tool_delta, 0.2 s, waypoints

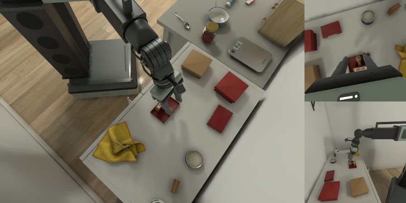R 88 630 216, 29 93 -23, -64 1 -77, 55. Camera 706, 1 94 34, 100 -1 0

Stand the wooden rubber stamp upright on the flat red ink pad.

R497507499500500500481
